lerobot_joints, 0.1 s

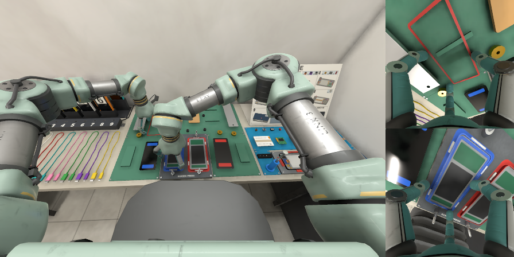R joints 100 1 -107 109 -115 83 -8, 379 79 38, 7 4 -100, 4 -100 -4, 88, tips 0 -52 146, 45 26 146, -45 26 147. L joints 95 34 -110 81 -105 85 -69, 575 217 17, 0 -7 -100, 2 -100 7, 94, tips 0 55 146, 47 -28 147, -48 -27 146. Torso joints 287. Base. Head 0 48. Camera 105 2 517, 67 0 -75, 0 -100 0
{"right_j1.pos": 100.1, "right_j2.pos": 0.9, "right_j3.pos": -106.9, "right_j4.pos": 109.5, "right_j5.pos": -114.9, "right_j6.pos": 82.9, "right_j7.pos": -7.7, "right_grip.pos": 62, "right_thumb_x.pos": 0.0, "right_thumb_y.pos": -52.0, "right_thumb_z.pos": 146.5, "right_index_x.pos": 45.0, "right_index_y.pos": 26.0, "right_index_z.pos": 146.5, "right_middle_x.pos": -45.0, "right_middle_y.pos": 26.0, "right_middle_z.pos": 146.7, "left_j1.pos": 95.2, "left_j2.pos": 34.5, "left_j3.pos": -109.5, "left_j4.pos": 80.7, "left_j5.pos": -104.5, "left_j6.pos": 84.6, "left_j7.pos": -69.5, "left_grip.pos": 66, "left_thumb_x.pos": 0.0, "left_thumb_y.pos": 54.7, "left_thumb_z.pos": 146.5, "left_index_x.pos": 47.4, "left_index_y.pos": -27.7, "left_index_z.pos": 146.5, "left_middle_x.pos": -47.9, "left_middle_y.pos": -27.5, "left_middle_z.pos": 146.3, "t1.pos": 286.9, "forward.pos": 0.0, "left.pos": 0.0, "turn_left.pos": 0.0, "pan.pos": 0.0, "tilt.pos": 48.0}

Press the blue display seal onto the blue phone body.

{"right_j1.pos": 100.0, "right_j2.pos": 0.9, "right_j3.pos": -107.0, "right_j4.pos": 109.4, "right_j5.pos": -115.0, "right_j6.pos": 82.8, "right_j7.pos": -7.7, "right_grip.pos": 62, "right_thumb_x.pos": 0.0, "right_thumb_y.pos": -51.7, "right_thumb_z.pos": 146.5, "right_index_x.pos": 45.0, "right_index_y.pos": 25.9, "right_index_z.pos": 146.5, "right_middle_x.pos": -45.4, "right_middle_y.pos": 25.9, "right_middle_z.pos": 146.7, "left_j1.pos": 95.1, "left_j2.pos": 34.5, "left_j3.pos": -109.5, "left_j4.pos": 80.6, "left_j5.pos": -104.4, "left_j6.pos": 84.6, "left_j7.pos": -69.6, "left_grip.pos": 66, "left_thumb_x.pos": 0.0, "left_thumb_y.pos": 54.5, "left_thumb_z.pos": 146.5, "left_index_x.pos": 46.7, "left_index_y.pos": -27.6, "left_index_z.pos": 146.6, "left_middle_x.pos": -47.8, "left_middle_y.pos": -27.7, "left_middle_z.pos": 146.9, "t1.pos": 286.9, "forward.pos": 0.0, "left.pos": 0.1, "turn_left.pos": 0.0, "pan.pos": 0.0, "tilt.pos": 48.0}
